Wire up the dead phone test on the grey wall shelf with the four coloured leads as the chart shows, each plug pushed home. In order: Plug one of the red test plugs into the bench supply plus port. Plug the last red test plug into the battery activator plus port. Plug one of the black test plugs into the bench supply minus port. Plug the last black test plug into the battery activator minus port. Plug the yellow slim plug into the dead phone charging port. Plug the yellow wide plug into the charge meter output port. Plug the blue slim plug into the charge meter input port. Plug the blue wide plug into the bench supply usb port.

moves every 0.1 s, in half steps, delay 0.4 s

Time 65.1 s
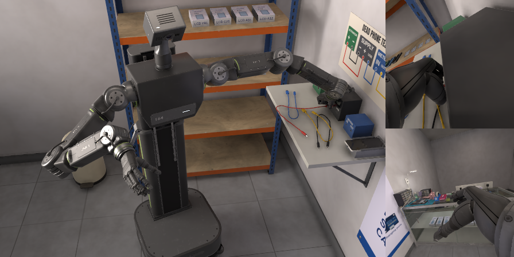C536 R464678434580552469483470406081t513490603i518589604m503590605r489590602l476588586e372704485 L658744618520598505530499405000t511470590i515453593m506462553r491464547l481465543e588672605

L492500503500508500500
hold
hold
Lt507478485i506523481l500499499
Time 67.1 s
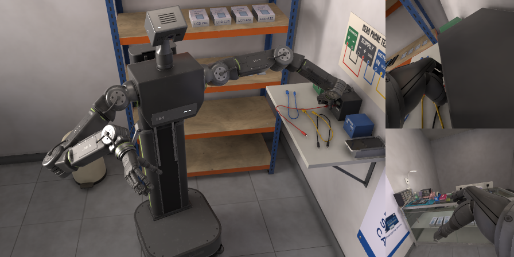C536 R465678434579552469483470406081t513490603i518589604m503590605r489590602l476588586e372704485 L659744619522598504525499403008t511476591i515448593m506462553r492464547l481464543e588669606

Lt501499500l500500501
Lr500500502l500500501
L496498501500502500500i500501500l500500501
L496498501500504500500r500499501
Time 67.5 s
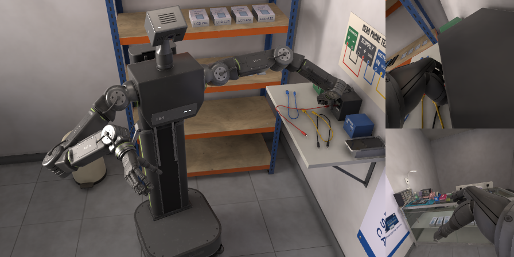C536 R465678434579552469483470406081t513490603i518589604m503590605r489590602l476588586e372704485 L659744619522598504525499403014t514479591i514442592m506463561r492466552l482467548e588669606

L496500501500506497500
L494500502500508497500
L494500502502508496500
L494498502502508496500
L496498501502508496500
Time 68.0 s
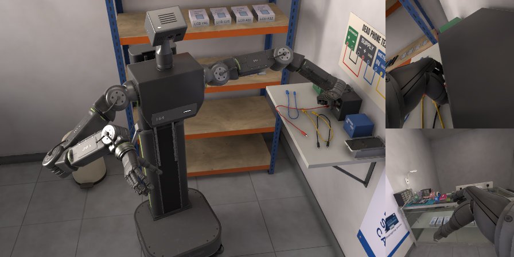C536 R465678434579552469483470406081t513490603i518589604m503590605r489590602l476588586e372704485 L659744619522598504524499403013t514478591i514443592m506463562r492467555l482468550e588669607

L496498501502508496500
L495500504502508496500
L495500504501508494500
L494500502499508496500
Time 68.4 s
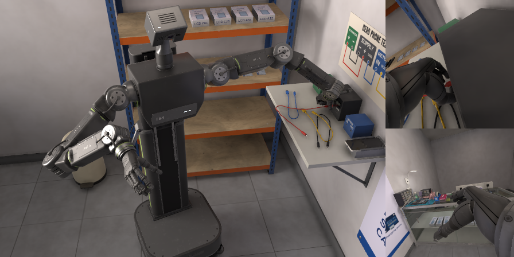C536 R465678434579552469483470406081t513490603i518589604m503590605r489590602l476588586e372704485 L658745619524597504519499402012t514478591i514443592m506463562r492466555l482468550e587666608

L496498501500508497500
L496498501500508497500
hold
hold
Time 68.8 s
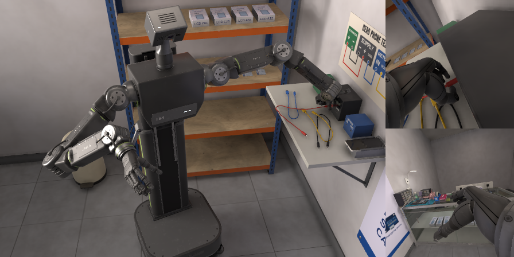C536 R465678434579552469483470406081t513490603i518589604m503590605r489590602l476588586e372704485 L658745619526596504514500401012t514478591i514443592m506463562r492466555l482468550e586664609

hold
Lt500498500i500503500
Lt500496500i500505500
Lt500496500
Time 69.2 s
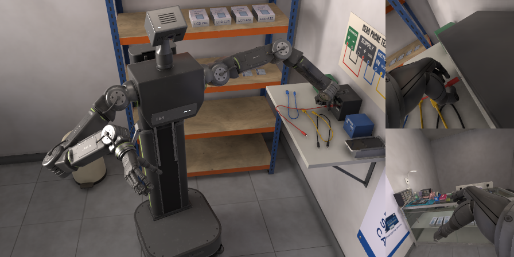C536 R465678434579552469483470406081t513490603i518589604m503590605r489590602l476588586e372704485 L658745619528596503510500400012t514478591i514443592m506463562r492466555l482468550e586662610

Lt500496500i501505500
Li501505500
Li501505500
Lt500498499i500505500
Lt500502500i500505500
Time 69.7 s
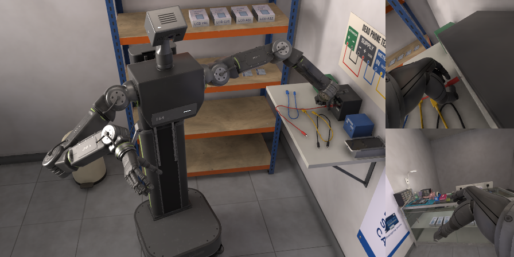C536 R465677434579552469483470406081t513490603i518589604m503590605r489590602l476588586e372704485 L658745619528596502510500400008t514475591i515447592m506463562r492466555l482468550e586662610

Lt501493496i501508495m500500499r500500499l500500499
Lt502483490i503515488m500500497r500500498l500500498
Lt503476483i505519482l501500498
Lt503477485i504518484m500500497r500500498l501499498
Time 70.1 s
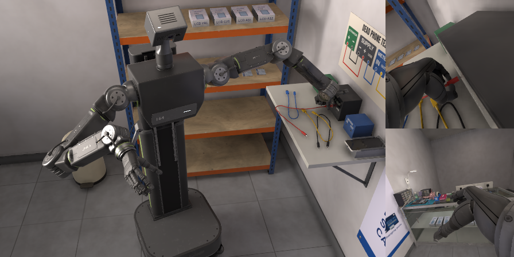C536 R465678434579552469483470406081t513490603i518589604m503590605r489590602l476588586e372704485 L658745619528596502510500400003t514473591i516452592m506463562r492466555l482468550e586662610

Lt504477486i505521484m500500497r500500498l501499498
Lr500500498
Li505521483m500500497r500500498l500500498
Lt503477485r500500498l500500498
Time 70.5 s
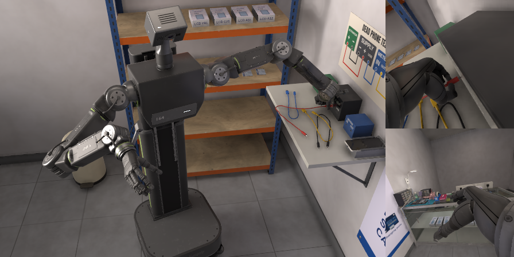C536 R465677434579552469483470406081t513490603i518589604m503590605r489590602l476588586e372704485 L658745619528596502510500400000t515471589i516454591m506463560r492466553l482467548e586662610

hold
L498498501502498499500m500500498r500500498l500500498
L497498500502496499500
L502498499500492500500
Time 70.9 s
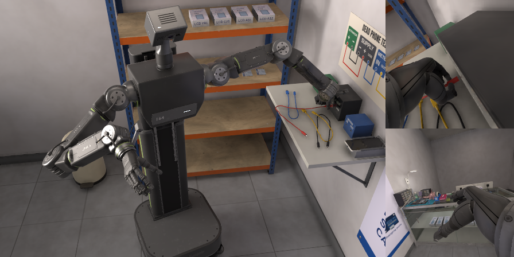C536 R465678434579552469483470406081t513490603i518589604m503590605r489590602l476588586e372704485 L658745619528596502510500400000t515471590i516454591m506463556r492466551l482467546e586662610

L506500498500488500500t504478485i505521482m500499499r500499499l500499499
L512500498500486500500
L516500500500486500500
L518500501500488500500
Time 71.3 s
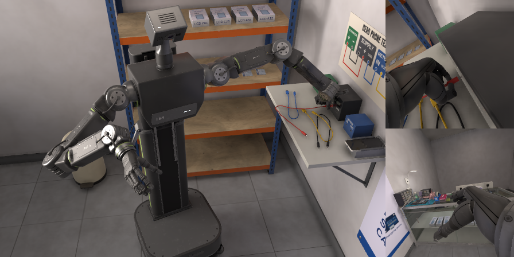C536 R465677434579552469483470406081t513490603i518589604m503590605r489590602l476588586e372704485 L658745619529596503511500401000t514471590i516454592m506463554r492466549l482467544e586662610

L520502502r499499499l500499499
L517502502
L507502502500504500500
L498500501499510498500
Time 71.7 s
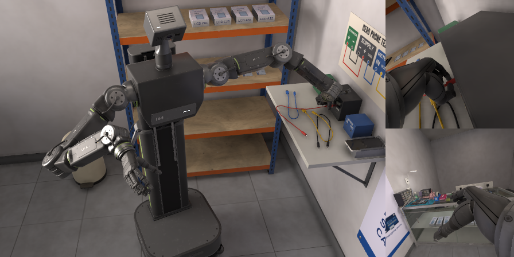C536 R464678434580552469483470406081t513490603i518589604m503590605r489590602l476588586e372704485 L659745619528596506519500402000t513470590i516454592m506462553r492465548l482466543e587666608

L494500502500512500500
L493500501
L493500501500506500500
L496500501
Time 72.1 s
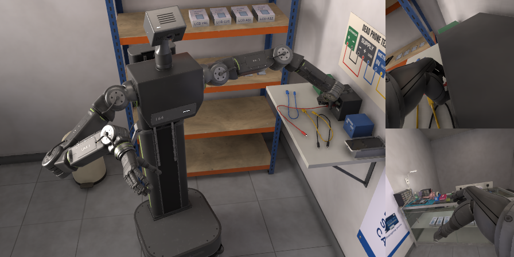C536 R464678434580552469483470406081t513490603i518589604m503590605r489590602l476588586e372704485 L660745619528596506520500402000t512470589i516454592m506462553r491465547l482465542e587669607

hold
L497500500500500500500
hold
Lt504483490i504517487r500499500
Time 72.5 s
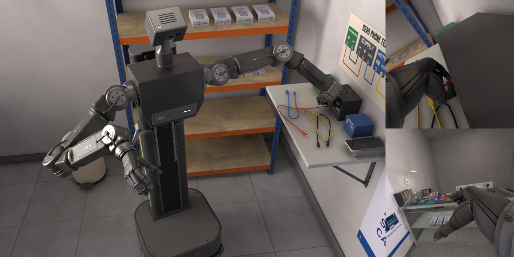C536 R465678434579552469483470406081t513490603i518589604m503590605r489590602l476588586e373704485 L659745619529596505515500401000t514470590i516454592m506462553r491465547l482465542e587665608

Lt501494497i501507496r500499500
L497498502498502501500t500501500i500500501r500501500
Lt500501500i500499500r500501500
L496496501t500502500i500498500
L490484500i500498499
L482468499t500505500i500493499m500500501r500500501l500500501
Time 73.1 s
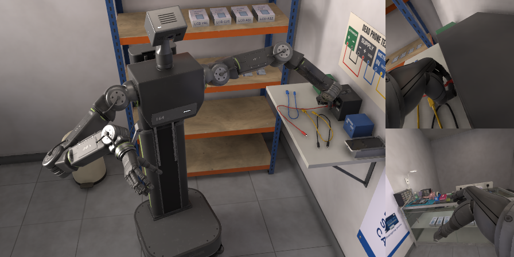C536 R465677434579552469483470406081t513490603i518589604m503590605r489590602l476588586e372704485 L659745619529596504515500401000t514471590i516454592m506462553r491464547l482465542e587665608

L466454499502504499500t500508501i499489499m500501504r500502502l500501503
L450450499502506499500t500505501i499492500m500502506r500501505l501503504
L450458499500508500500t500502500m500501506r500501504l500501504
L459470500500506500500m500500505l500500502
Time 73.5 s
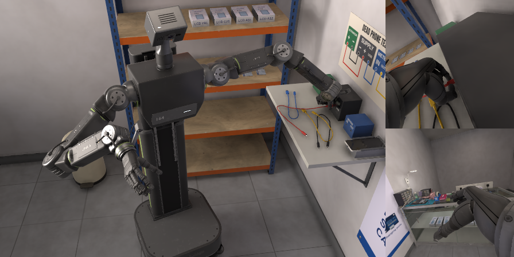C536 R465678434579552469483470406081t513490603i518589604m503590605r489590602l476588586e372704485 L659744619528596504514499401004t514473590i515451592m506462553r491465547l482465542e586664609

L474482500r500500502l500500501
Lm499500502l500500501
Lr500500502
Lm500500501r500500502l501500501
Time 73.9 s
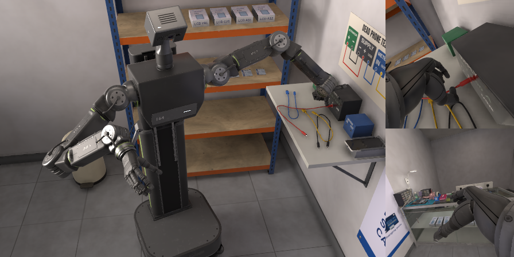C536 R465678434579552469483470406081t513490603i518589604m503590605r489590602l476588586e372704485 L652737619529596504511500401014t514479591i515442591m506464558r491466551l482467546e583653613

Lm500500501l501500501
Lr500500502l501500501
L495498497500504497500l500500501
L488496489502510496500l500500501
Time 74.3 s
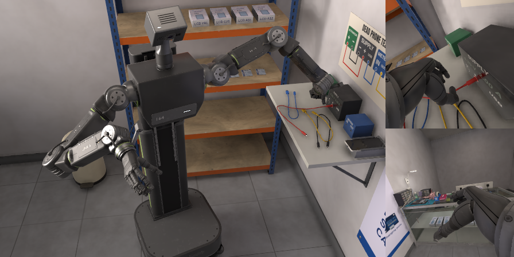C536 R465678434579552469483470406081t513490603i518589604m503590605r489590602l476588586e372704485 L649735619529596503510500400014t514479590i514442591m505463562r491467554l481467548e581650614

L478490479504520492500
L469486468507528487500
L462484462508536484500
L458482457508540481500
L455482454508542481500
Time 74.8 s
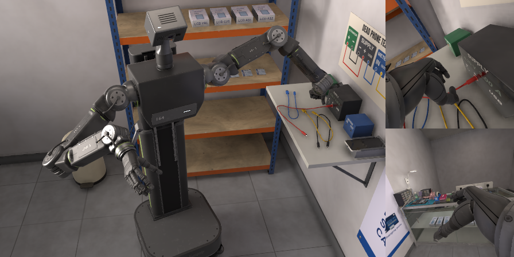C536 R465678434579552469483470406081t513490603i518589604m503590605r489590602l476588586e372704485 L649735618530595503508501400014t514479590i514442591m505463562r491467556l482467549e581649614

L455482454509542483500e477478519
L457484452508544484500e472496535
L460488453507544487500e471508547
L458492454505546491500e471510544
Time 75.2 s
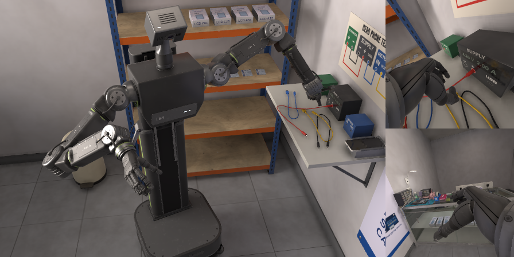C536 R465678434579552469483470406081t513490603i518589604m503590605r489590602l476588586e372704485 L644732612539592501488505401014t514479590i514442591m505463562r491467556l482467549e577642615

L459496456505546496500e472512542
L462500456504546505500e471512541
L466506461503546513500e470516542
L469512461502544519500e473512534
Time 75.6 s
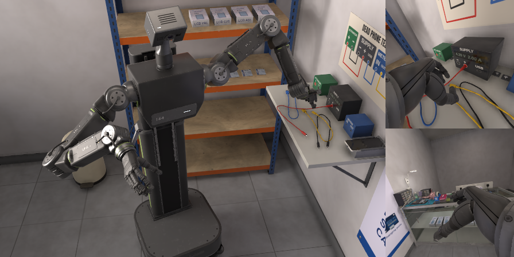C536 R465678434579552469483470406081t513490603i518589604m503590605r489590602l476588586e373704485 L637730603547588494464513408014t514479590i514442591m505463562r491467556l482467549e573640620

L471512464502544522500
L471512464500542523500
L470514462500542523500
L468522459501540520500
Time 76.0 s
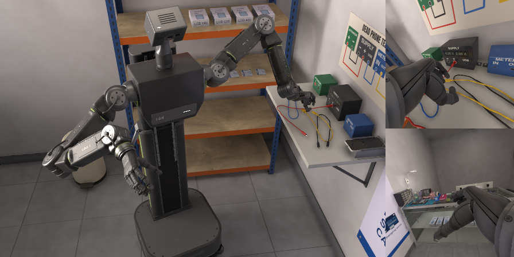C536 R465678434579552469484470406081t513490603i518589604m503590605r489590602l476588586e373704485 L630730595543589484440515421014t514479590i514442591m505463562r491467556l482467549e568642627

L464532455501536517500
L466538458500528510500
L471534467499520506500
L480524478
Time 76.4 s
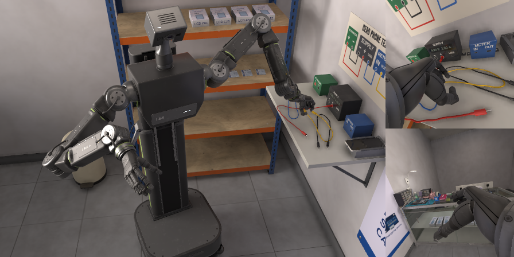C536 R465678434579552469483470406081t513490603i518589604m503590605r489590602l476588586e373704485 L625732588526594476421506440014t514479590i514442591m505463562r491467556l482467549e565641629

L488512489
hold
hold
hold
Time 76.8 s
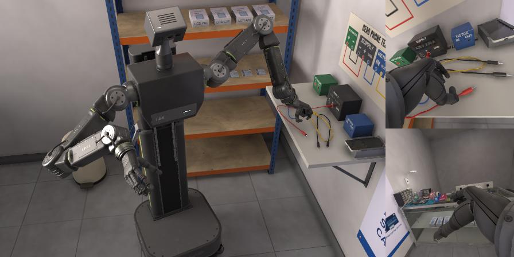C536 R465678434579552469483470406081t513490603i518589604m503590605r489590602l476588586e373704485 L619738581514595473411500455014t514479590i514442591m505463562r491467556l482467549e568643628

L501516494
L503534488
L505550483
L505552483
L503546490
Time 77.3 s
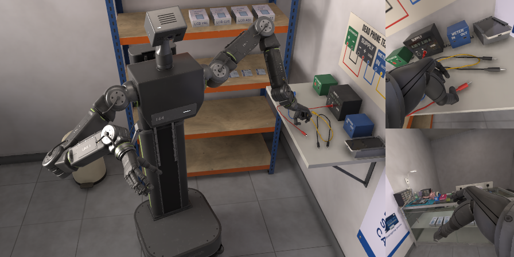C536 R465678434579552469483470406081t513490603i518589604m503590605r489590602l476588586e373704485 L617740579513595473410500457014t514479590i514442591m505463562r491467556l482467549e569644628

L499534496
L497518500
hold
L498500501
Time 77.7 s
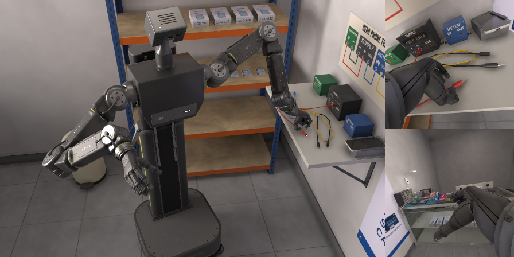C536 R465678434579552469484470406081t513490603i518589604m503590605r489590602l476588586e373704485 L618747576513595473410500457014t514479590i514442591m505463562r491467556l482467549e573650625

hold
hold
L498502501
L498504501
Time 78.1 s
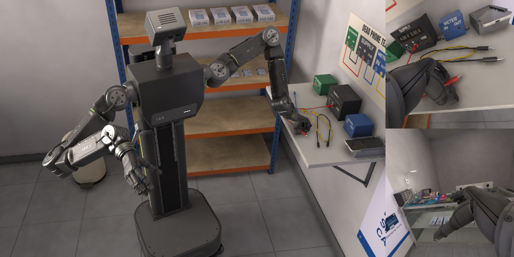C536 R465678434579552469483470406081t513490603i518589604m503590605r489590602l476588586e373704485 L618752576513595473410500457014t514479590i514442591m505463562r491467556l482467549e576653623

L498504501
Lt500499501
Li499501501
Lt500498500i500502500r500500499
Lt501495499i501505499m500500498r500500498l500500499
Lt501492498i501507497m500500497r500500497l500500498
L500500503t500495499i500504499l501500498
L500494503t499503501i499496501m500500502r500500501l500500501
L498492501t499507502m500500502
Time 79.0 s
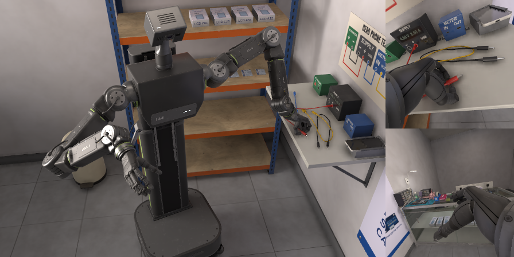C536 R465678434580552469483470406081t513490603i518589604m503590605r489590602l476588586e373704485 L618752575513595473410500457013t514478590i514443591m505463562r491467556l482467549e576654623

L498492501
Lt500502501m500500501
hold
Li500501500l501501501
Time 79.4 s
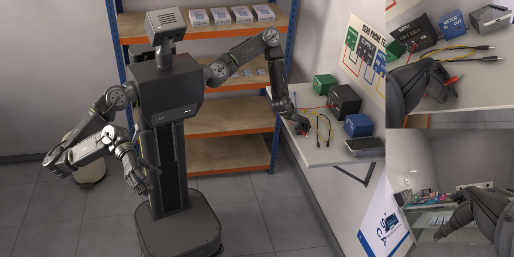C536 R465678434579552469483470406081t513490603i518589604m503590605r489590602l476588586e373704485 L619752576513595473410500457005t515473589i515447590m505464560r492467553l482467548e576654623

Lt501495500i501504501
hold
Li500505500
Lt500498500i500506500
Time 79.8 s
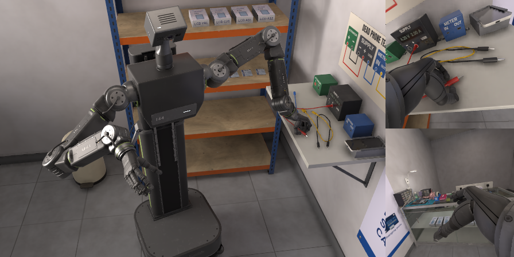C536 R465678434579552469483470406081t513490603i518589604m503590605r489590602l476588586e373704485 L619752576513595473410500457013t514478591i514443591m505464562r492467555l482467549e576653623

hold
Lt500499500i501505500
Lt500498500i501506500
hold
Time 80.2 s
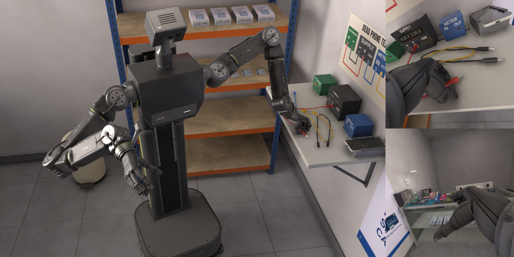C536 R465678434579552469483470406081t513490603i518589604m503590605r489590602l476588586e373704485 L619752576513595473410500457006t515474591i515447592m505464562r492467555l482468550e576653623

Lt500501499i500501499
Lt500498498i500503497m500500499l500500499
Lt501495497i501505496m500500497r500500498l500500498
Lt501493497i501506497
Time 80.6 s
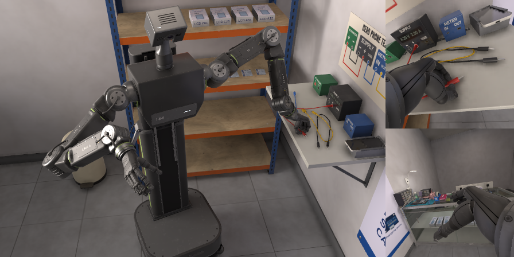C536 R465678434579552469483470406081t513490603i518589604m503590605r489590602l476588586e373704485 L619751576513595473410500457002t515473591i516453593m505464562r492467555l482468550e576653623

Li501505497m500500497r500500497l501500498
Lt500493497i501506497m500500497l501500498
Li501507497r500500498
Lm500500497r500500498l500500498
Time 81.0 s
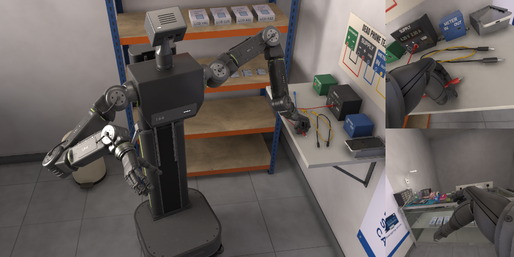C536 R465678434579552469483470406081t513490603i518589604m503590605r489590602l476588586e373704485 L619752576513595473410500457001t515473590i516454591m505464561r492467554l482467549e576653623

hold
Lm500500497r500500498l500500498
hold
L498494501t501490496i502509495r500499498l500499498
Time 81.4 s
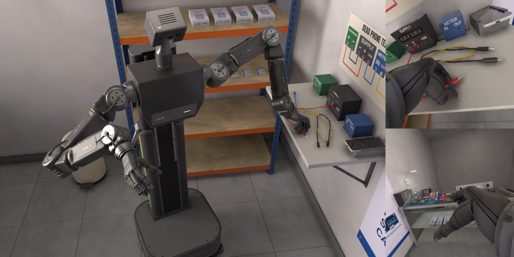C536 R465678434579552469483470406081t513490603i518589604m503590605r489590602l476588586e373704485 L619752576513595473410500457001t515472590i516454592m505463557r492467552l483467547e576653623

L498478501t502485493i503513491m500499499
L499460508500498500500t501485492i503514490m500499499
L501446527500490500500t501484492i503515490r500499499l500499499
L506442552500482500500t501489495i502511494m500499499r500499499
L512450585499470498500t501493497i501508496
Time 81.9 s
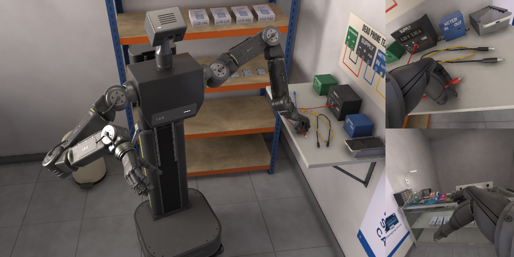C536 R465678434579552469483470406081t513490603i518589604m503590605r489590602l476588586e373704485 L619751576513595473410500457001t515472590i516454592m505463554r492467549l482467544e576653623

L516458610499460498500r500499499l500499499
L520464625499454498500
L522468631499452498500t501492496i502508495
L521470632499452498500t501490495i502510494r499499499
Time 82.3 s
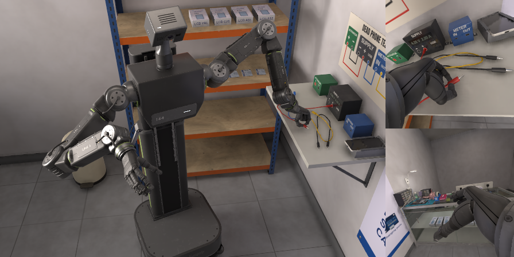C536 R465678434579552469483470406081t513490603i518589604m503590605r489590602l476588586e373704485 L620742581515595474413500451001t514471591i516454592m505462553r492465548l482466543e571647627

L521474632502452499500t501489495i502511493
L521480632502452499500t501488494i501512492
L521488632502452499500t502486493i502513491
L522496631500452497500t502485491i502515489
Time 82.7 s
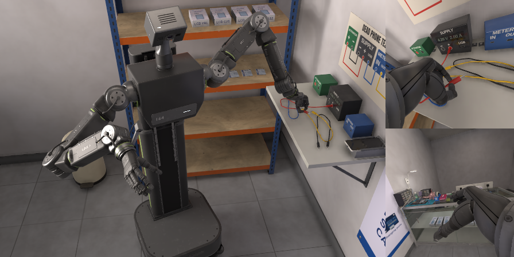C536 R465678434579552469483470406081t513490603i518589604m503590605r489590602l476588586e373704485 L624736602522595478429500429001t515472591i516454593m505462553r492465547l482465543e563640631

L522504631500452497500t503484491
L522510631500452500500t502484491
L522512631500452500500
L522512631502452499500
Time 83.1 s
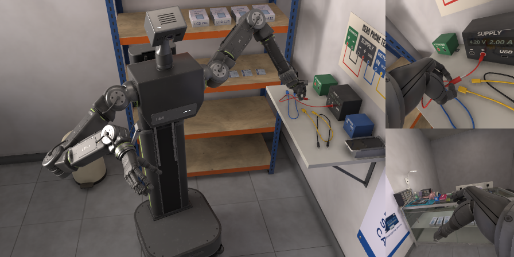C536 R465678434580552469484470406081t513490603i518589604m503590605r489590602l476588586e373704485 L628734625528595485452500412001t515472591i516454592m505462553r491464547l481465542e559637632

L521512626502452499500
L520510615502456499500
L518508596502462499500
L513506571502472499500
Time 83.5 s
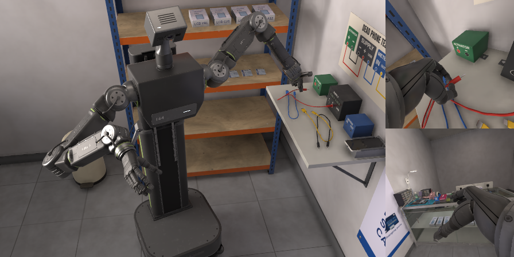C536 R465677434580552469484470406081t513490603i518589604m503590605r489590602l476588586e372704485 L632735648531595493479499402001t515472591i516454592m505462553r491464547l481465542e561639632

L507504548502482499500
hold
L500500510
Lt501489495i502511493
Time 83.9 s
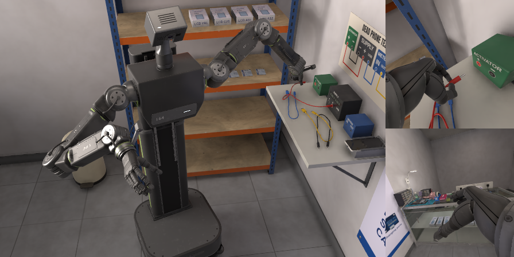C536 R465677434579552469484470406081t513490603i518589604m503590605r489590602l476588586e372704485 L636737668533594501504499400001t515472591i516454592m505462553r491464547l481465542e566646631

Lt501492496i502508495
hold
hold
hold
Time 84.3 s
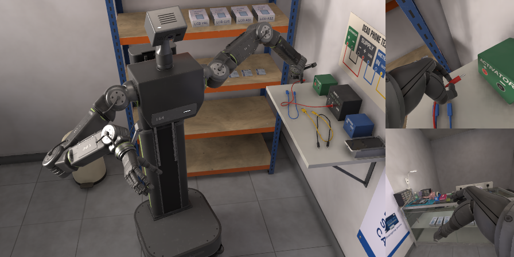C536 R465677434579552469483470406081t513490603i518589604m503590605r489590602l476588586e373704485 L637738672533594503510500400001t515472591i516454592m505462553r491464547l481465542e568650631

hold
hold
hold
hold
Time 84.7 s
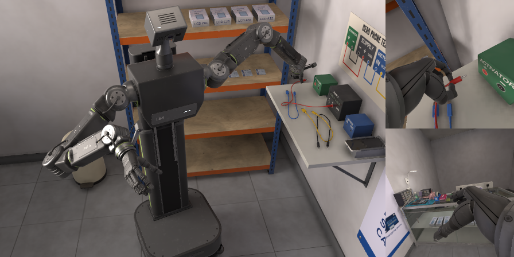C536 R465677434579552469483470406081t513490603i518589604m503590605r489590602l476588586e373704485 L637738673533594503510500400001t515472591i519455593m505462553r491464547l481465542e568650631

hold
L506506501500498503500
L514512502499496506500
L520518502498494507500
L522518503498494507500t502492496i498509494
L522518503499494508500
L522518503499494508500
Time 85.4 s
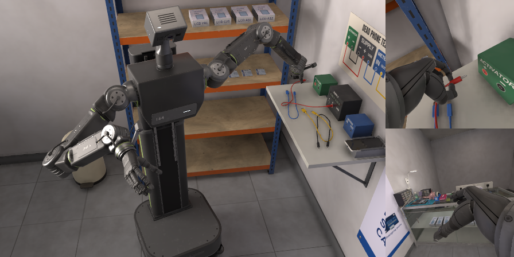C536 R465677434579552469483470406081t513490603i518589604m503590605r489590602l476588586e373704485 L637738673533594503510500401001t515472591i519455593m505462553r491464547l481465542e568651631

L520516502498494507500t504491496
L518512501498496504500
L510506500500498503500t504490495i496509494
hold
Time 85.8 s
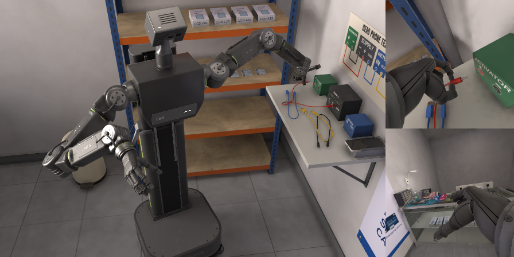C536 R465677434579552469484470406081t513490603i518589604m503590605r489590602l476588586e373704485 L641741673528596503514500401001t515473591i522456592m505462553r491464547l481465542e572657629

Li497509494
Li501507495
hold
hold
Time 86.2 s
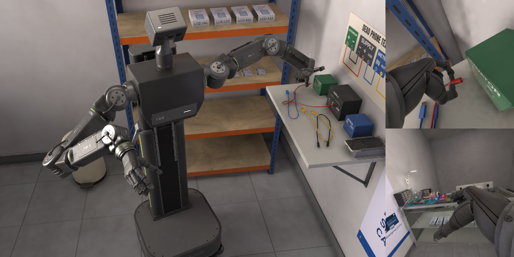C536 R465677434579552469484470406081t513490603i518589604m503590605r489590602l476588586e373704485 L644744673524597503516499401001t515473591i521456592m505462553r491464547l481465542e575664626

hold
hold
L498498501501502502500
L501498502500506503500
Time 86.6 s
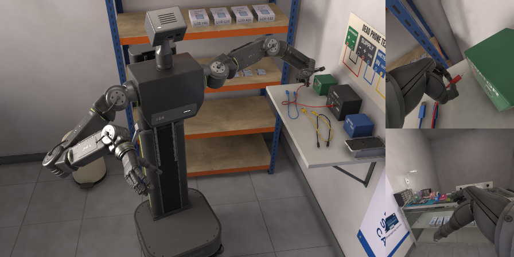C536 R465677434579552469483470406081t513490603i518589604m503590605r489590602l476588586e373704485 L644744673524597503516499401001t517472591i517455592m505462553r491464547l481465542e576664626

L503498500500510503500
L504498502500510503500
L503498500501512504500
L501498502501512504500
